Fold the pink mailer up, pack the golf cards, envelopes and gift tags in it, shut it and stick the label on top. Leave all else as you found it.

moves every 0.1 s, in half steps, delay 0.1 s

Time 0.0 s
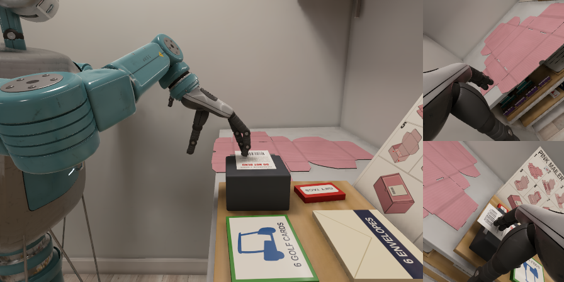C516 R501542390500600500600500493096t515488623i521606624m504606625e455510323 L473534506500600500400500507096t515512623i521394624m504394625e401530539

hold
R500492500e498508504 L500494500
R498478501e494514512 L497478500e499482498
R497460502e487510519 L497460500e497466500
R497448500499500498500e483500524 L498450501e496450501
R499446498e483492524 L498446501e494442505
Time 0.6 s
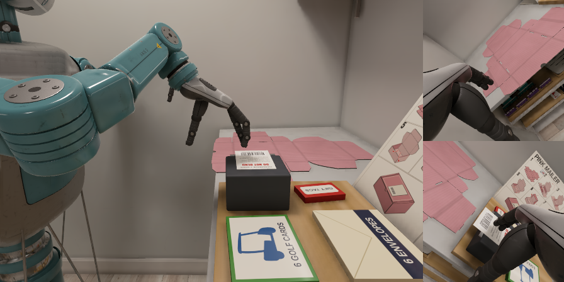C516 R501534390500600500600500493096t515488623i521606624m504606625e452511327 L473526506500600500400500507096t515512623i521394624m504394625e401523539

R502452499e483490524 L500448500e494442505
R501458502500500500500e483492527 L502456499e492446503
R503468500e480494524 L503466500e490456500
R502484499500500500500e482506523 L503482500e492474499
R502498499e488514518
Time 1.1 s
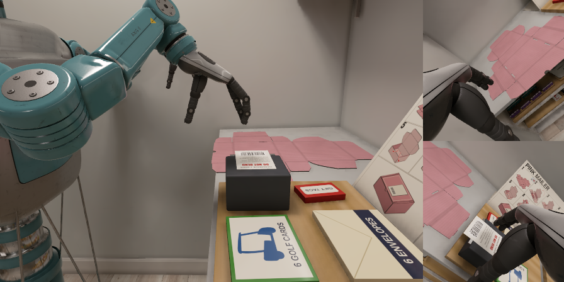C516 R501524389500600500600500493096t515488623i521606624m504606625e447510333 L473516506500600500400500507096t515512623i521394624m504394625e399510539

L502502499
R501500502500500500500
hold
hold
hold
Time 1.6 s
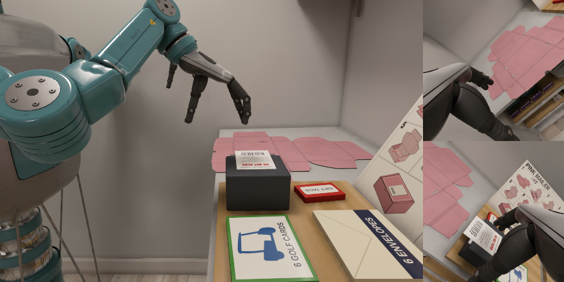C516 R502525390500600500600500493096t515488623i521606624m504606625e447511335 L473516506500600500400500507096t515512623i521394624m504394625e399510539

Li499500500m500508500
Li497500500m500530494
Li495500500m501552474
Li495500500m502550454
Lm501528458
Lm501509477
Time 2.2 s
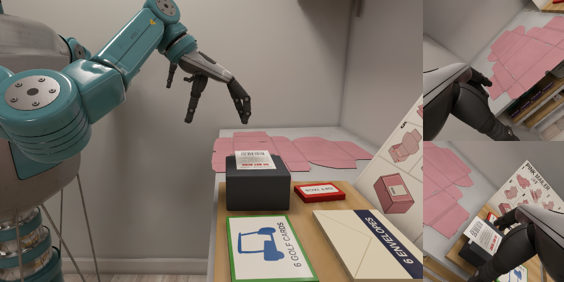C516 R502524390500600500600500493096t515488623i521606624m504606625e447511335 L473516506500600500400500507072t515512623i515395624m506455582e399510539

Lm501501492
hold
Lm500500499
Rm500499500
Ri498500500m500485500
Ri496500500m500453485
Ri495500500m501446465
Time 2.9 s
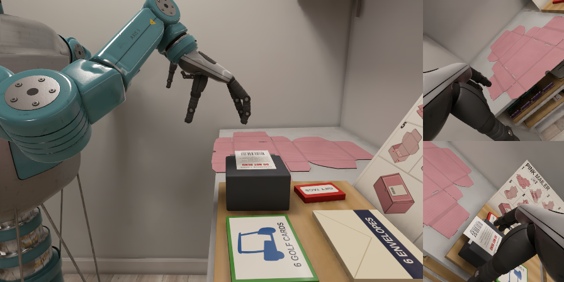C516 R502524390500600500600500493096t515488623i520606624m504595625e447511335 L473516506500600500400500507072t515512623i515395624m506456574e399510539

Rm502460454
Ri498500500m502484466
hold
Rm500499494
hold
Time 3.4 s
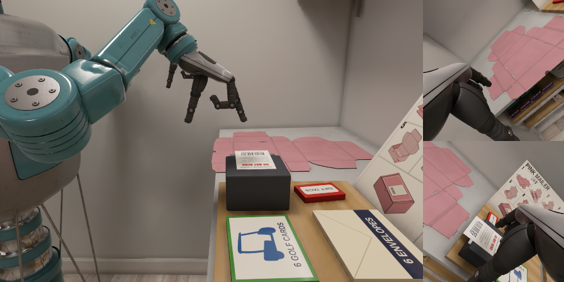C516 R502524390500600500600500493072t515488623i516605624m506544576e447511335 L473516506500600500400500507072t515512623i515395624m506456574e399510539

hold
Le513520491
Le529542479
Le539554469
Le543552464
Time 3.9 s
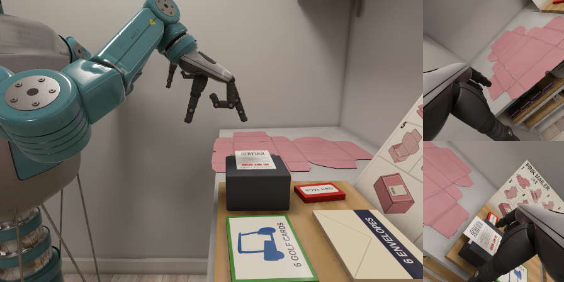C516 R502525390500600500600500493072t515488623i515606624m506544574e447511335 L473516506500600500400500507072t515512623i515395624m506456574e404517535

Le545548460
Le546544457
Le534530468
hold
hold
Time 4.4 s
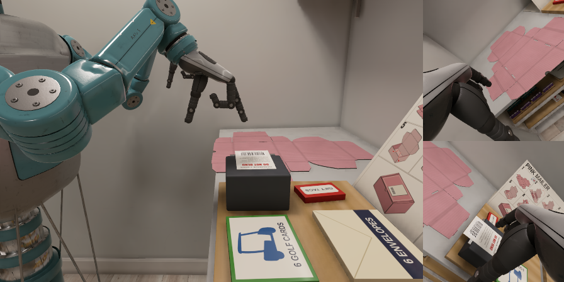C516 R502525390500600500600500493072t515488623i515606624m506544574e447511335 L473516506500600500400500507072t515512623i515395624m506456574e413527527

hold
hold
R503504493t500501500i500499500 L528510480500496500500t500498501i500502501e501484509
R505506489501498502500t500509503i500491503m501500499e498494484 L554520461500494500500i500505502e507466517
R505508486500496503500t500502500i500499500m501500500 L564524452501492502500t500497501e516458518
R505510486500496503500t500505501i500496501 L565524450500492500500t500493502i500510503m500500499e527460510
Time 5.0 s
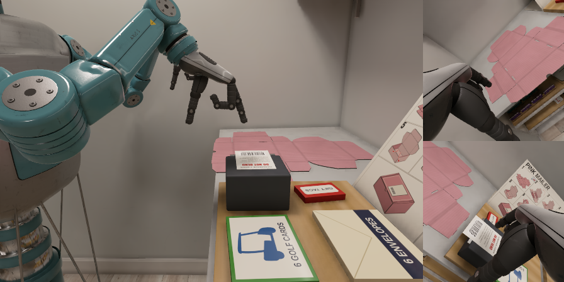C516 R502525388499600500600501494065t515492624i516601625m506544574e447511332 L480518501499600500400499505069t515511623i515398625m506456574e415521529

R505510489501496502500t500507502i500493502 L567524452497492500500t500497500i500502500m500501500e536468499
R505508486501496502500t500518503i500484502m500500497 L565526453497492500500t500495500i500502499m500500501e546486482
R505508486501496502500t500503500i500502499m499500500 L564526452500492500500i500501499m500500501
R506510488500496503500t500497498i500505498 L565524450500492500500t500495500i500504500
R506508488500496503500t500494498i500506498m500500502 L565524450499492498500
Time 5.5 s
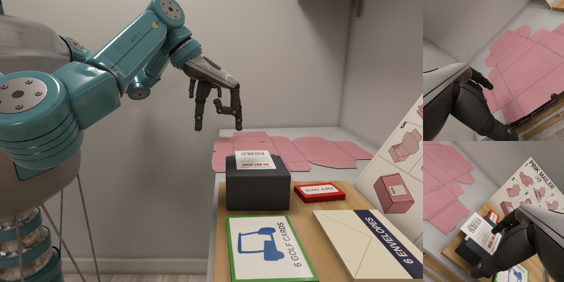C516 R503528385497600500600503498053t515501625i516594626m506544573e446512329 L499526487497600500400497496057t515503624i515405625m506456575e428518523

R506508488t500500499i500497499 L567524452499492498500t500488501i500512501m500500497
R503508488500496500500t500503500i500497500 L565524453500494500500t500498500i500501500m500500499
R503508488501496502500t500506500i500496500 L565524453500494500500t500497499i500502499
R505508489501496502500t500504500i500496500 L565526453500492500500t500499499i500500499m500500501
R505510489500496503500t500506500i500494500 L565526453500492500500t500496500i500503500m500500501
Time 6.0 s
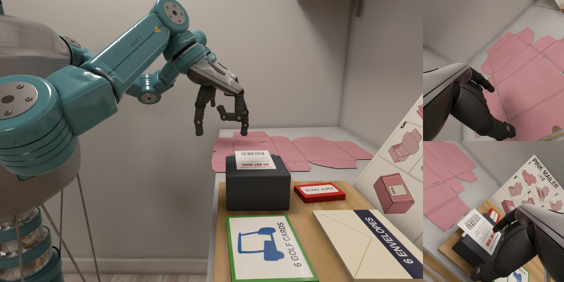C516 R505530382496600500600504501049t516503625i516590626m506544574e445513327 L514531476497600500401497490047t516496624i515411625m506457573e441520508

R506510488t500504500i500497500 L565524453500492500500t500496500i500504500
R506510488500496500500t500506500i500496500 L560522457499492498500t500484500i501516500m500500498
R505510489501496502500t500503500i500496500 L539514472t500497500i500502500m500500501
R505508489500496503500t499505500i499494500 Lt500502500m500500501
R506508491500496503500 Lm500500501
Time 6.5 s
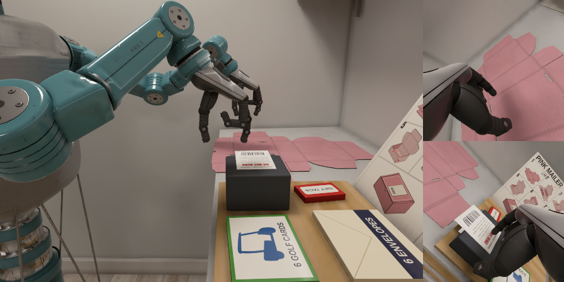C516 R506533379494600500600506504039t515510625i516583626m506544574e444514325 L528536466496600499401496485033t515486624i516420626m506457574e449518497

R506508491t500503500i500496500 L498500501502500499500
R503506493500498500500t500503500i500496500
Rt500503500
Rt500504500 L500502500
Rt501505499i501493499m500500499
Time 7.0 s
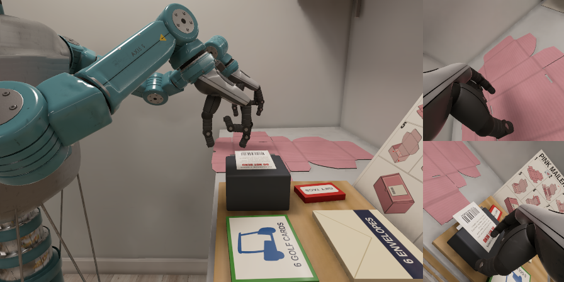C516 R507534377493600500600507507031t515515625i515577626m506544574e443514324 L528536466497600500401497485040t515491624i515416626m506457574e448518497

Rt501511499i501487498m500500497
Rt500501500i500501500m500500501
Rm500500501 B501501501
Rt499495500m500500502 B508506508
B519515521
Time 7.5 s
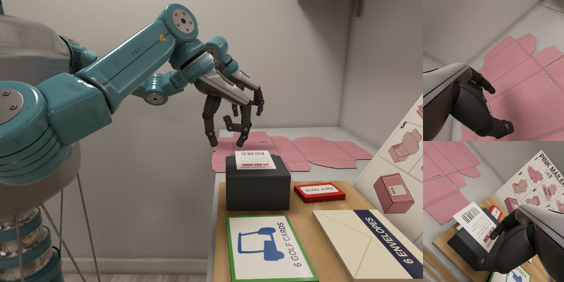C516 R508534379494600500600506507026t515518624i515575626m506544574e445514326 L528536468497600500401497484040t515491624i515416626m506457574e449518499

Rt500499500 B530523534
B537528540
B536528538
B528522530
B515512517
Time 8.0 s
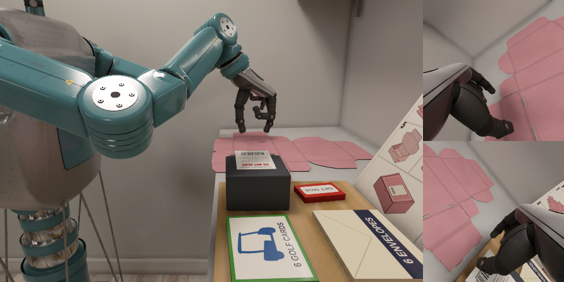C516 R528534410493600499598507520028t515517624i515576626m506544574e474514351 L537537501497600499404497472040t515491624i515416626m506457574e454518523

L496494495
hold
hold
hold
hold
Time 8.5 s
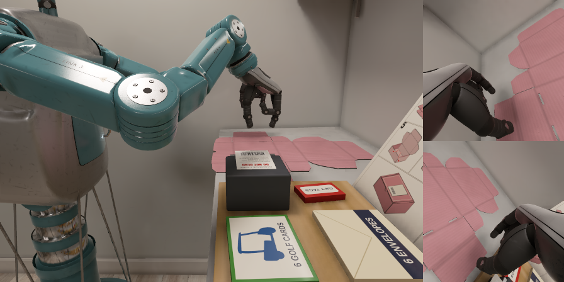C516 R530534414494600499597507521028t515517624i515576626m506544574e475514352 L537536505497600499405497470040t515491624i515416626m506457574e454518524

hold
hold
hold
hold
Le503516480
Le506532461
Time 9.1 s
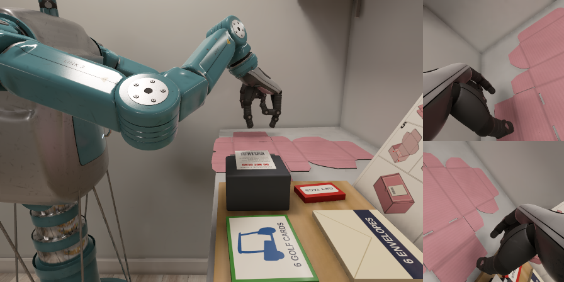C516 R530534414494600499597507521028t515517624i515576626m506544574e475514352 L537536506497600500405497470040t515491624i515416626m506457574e455520523

Le507536451
Le507534448
Le508530443
Le510524441
Le507518445
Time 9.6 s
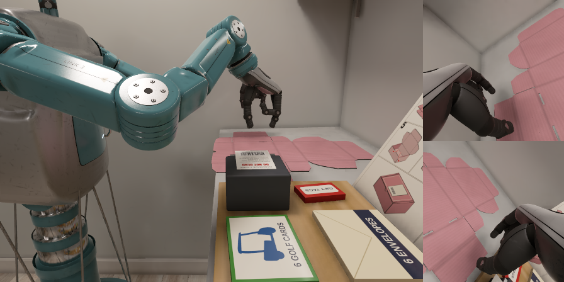C516 R530534414493600499597507521028t515517624i515576626m506544574e475514352 L537536505497600499405497470040t515491624i515416626m506457574e457528508

hold
hold
hold
hold
hold
R530526498499500506500t500501500i500499500 L528542512493500507500t500501500i500498500e505486511
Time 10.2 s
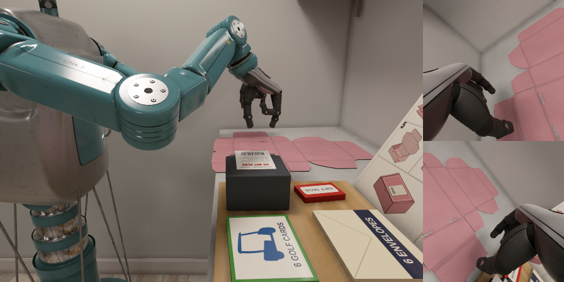C516 R530534414494600499597507521028t515517624i515576626m506544574e475514352 L537536505497600499405497470040t515491624i515416626m506457574e457529505

R562550497497500510500t501509499i501491499m500500499 L558584525486500515500e517468510
R575566498498500511500t500502500i500497500m499500500 L562592532484498516500t500502500i500498500
R572568497499500508500t500502500i500498500 L549572524488498511500
R558568495497500507500t501510498i501490498m500500498 L529544513492500506500
R540566498498500504500t500501500i500498500m501500500 L514520505496500501500
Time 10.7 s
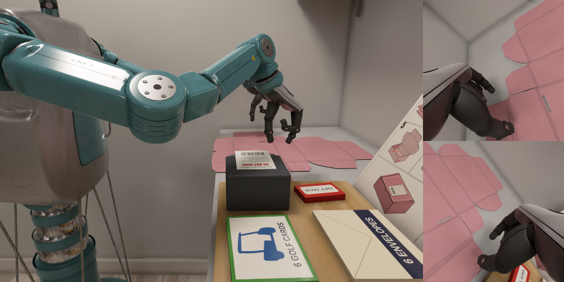C516 R545548414485599497596516521021t515522624i516571625m506544574e477513362 L549554510485598489406483470043t516493624i515413626m506457574e463519505

R524562500500500503500t500504499i500495499 L504512502
R510560500t501515497i502485496m500500498 L500518500
R500556500t500501500i500499500m499500500 L499536498
R496552501t499494502i498508502m500500501 L498558497
R497538500m500500502 L498556497
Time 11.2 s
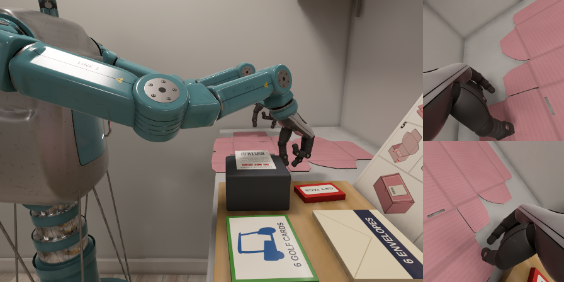C516 R549564413482598496596518521005t516532623i517561624m506543573e476517366 L550561511486598488406483470043t516493624i515413626m506457574e462521504

R500520500 L499528498
hold
hold
Ri500504501 Li500499500
R493506500i500505501 L493508500
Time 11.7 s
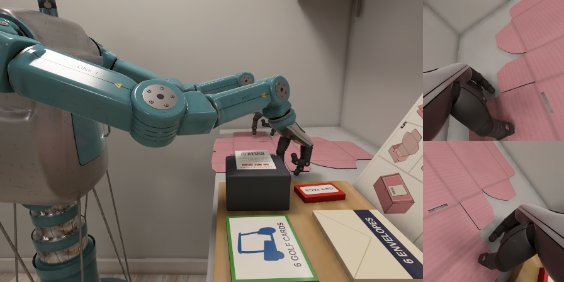C516 R549567413483599497596517521016t515524625i515566625m506544574e475518366 L550566510487598488406484470043t516493624i515414625m506457574e461522504

R464506501i500506501 L466508500497496502500i500498500
R434508504 L432508502494492502500
R420508501e477536448 L418506502494490505500
R422508502e478528456 L424506503494490505500i500503500
R432508502i500499500e481522467 L435506502494492505500
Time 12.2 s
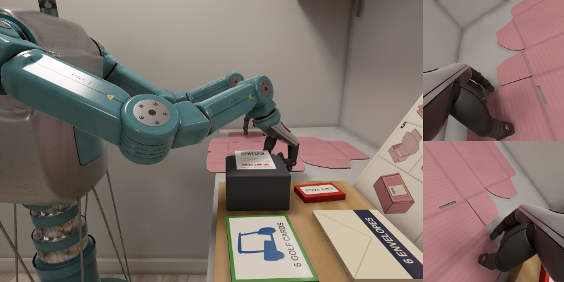C516 R537566414485599497596516521019t515524625i515573626m506544574e471525356 L537566510489598484407484466045t516493624i515410625m506457574e449537508

R442508502i500498500 L442504502495492504500i500504500
R451506501 L452504502496494505500
R461506501i500497500 L464502501496496505500i500504501
R473504500 L474500502
R483502500i500497500 L483500500497498502500
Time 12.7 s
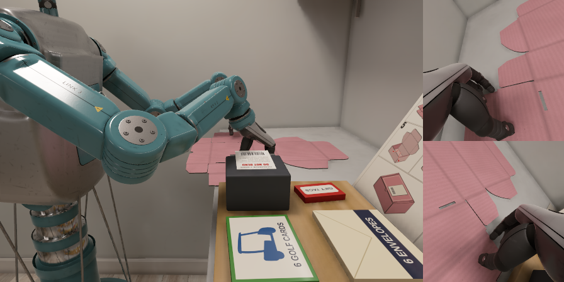C516 R524566415484599497596516521018t515524625i515571626m506544574e468529351 L524565511489597481410482461043t516493624i515414626m506457574e442544509

R490496500 L491494501498498501500i499502500
R497488500t500499500i500500499 L498488501i499500500
R501478502500500500500 L506478501498496501500t500501500i500499500
R502472506500500497500i500502500 L510472500494492502500t499502500i500496500
R500466510t500495500i500506501 L516464501490486500500t500502500
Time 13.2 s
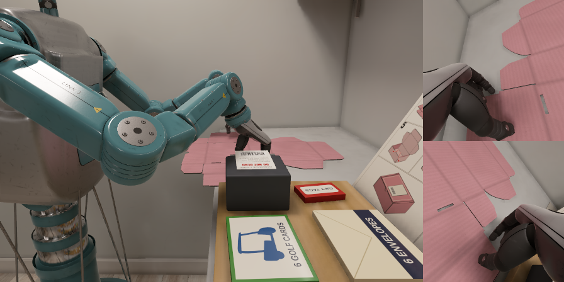C516 R523563415484599497596517521018t515523625i515570625m506544574e468527351 L524562511489597478411481459043t515494624i515414626m506457574e443542509

R498462511501500494500 L521460502488482501500
R499474508 L516472501493486500500t500501500
L506488501497494500500
L500500500
hold
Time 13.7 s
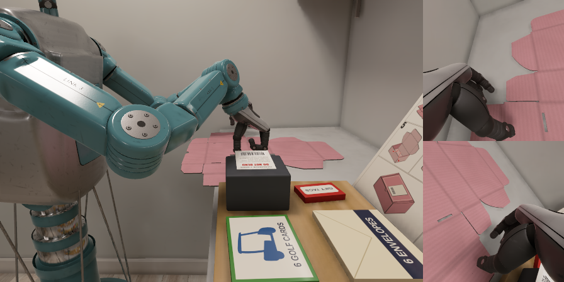C516 R523557417487599497597514521026t515519625i515575626m506544574e470526352 L527555511491595471415478452047t515496624i515411626m506457574e447539508

hold
hold
B499500501
B490499508
B476498520
R494496499 B466497528
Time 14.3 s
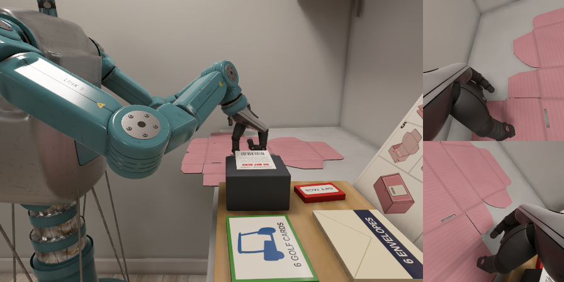C516 R519558420486599497596514524026t515519625i515575626m506544574e467526354 L521556514492595471417477449047t515496624i515411626m506457574e440539509

B467498527
B478499518
hold
hold
hold
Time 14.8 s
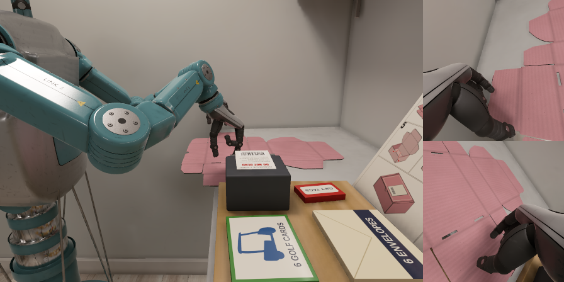C516 R508557426487599496595514529026t515519625i515575626m506544574e461526357 L505556520494595471420478445047t515496624i515411626m506457574e425539511

hold
hold
hold
hold
hold
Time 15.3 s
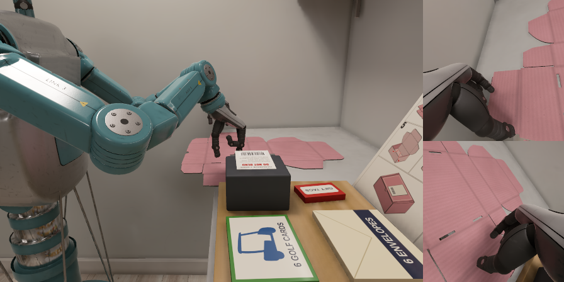C516 R509557426487599496595514529026t515519625i515575626m506544574e461526357 L505556520494595471420478445047t515496624i515411626m506457574e426539511

R524504485500502497500 L531510488497496500500
R545506473501502494500 L561518476494492499500e535472487
R544508476503502493500t501496500i500504500 L574522469493492500500e539460496
R527508490503502493500t501499500i500501500 L569520472493492500500e539456496
R503508515503502493500t500494500i500505500 L562518477494490499500e538456495
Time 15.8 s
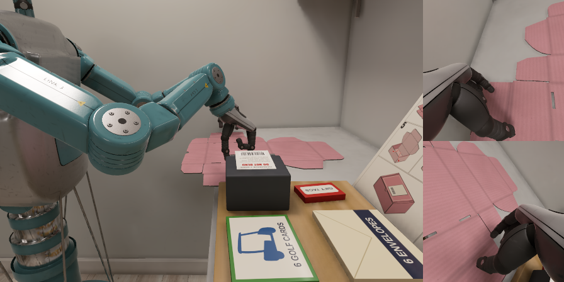C516 R517559422491600497596510528029t515517625i515577626m506544574e461525355 L519560515495594466423474442047t515496624i515411626m506457574e433532509

R484506539501502492500t500499500i500501500 L558518478496492498500e535456490
R469506569501500492500t500494500i500506500 L550516481496492498500e533460484
R460504595503500493500t500499500i500501500 L541512485496494498500
R457506605503502493500t500494500i500506500 L529508489496496498500
R460506602503502493500t500497500i500502500 L520504493
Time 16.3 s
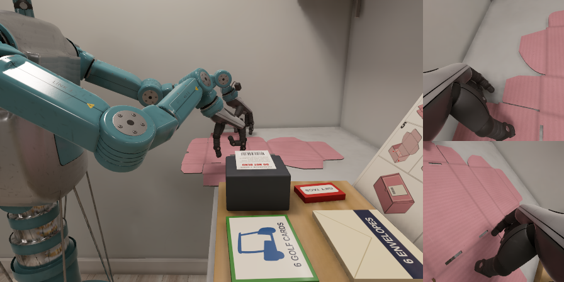C516 R509560441497600499596503527036t515512625i515582626m506544574e460528369 L531564510497592462426472438047t515496624i515411626m506457574e442521505

R467506581501500494500t500492500i500507500 L509502496
R477510556t500493500i500506500
R488524528502500499500i500505499
R497536510502500499500
R498528501503500493500
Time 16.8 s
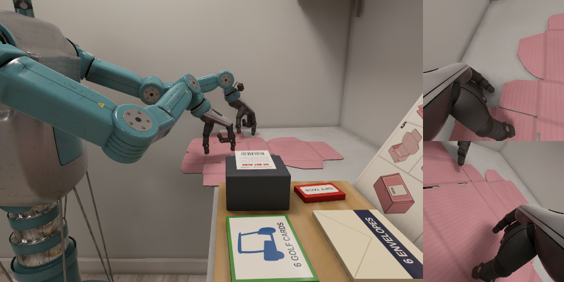C516 R504566454500600500596500527049t515503625i515590625m506544574e457530379 L532564509498592462426473438047t515496624i515411626m506457574e442520505

R496512498504500485500e496512484
R493504497506498478500
R493506497507498475500
R493508497506500478500
R496508498504500482500t500501499 L500500497
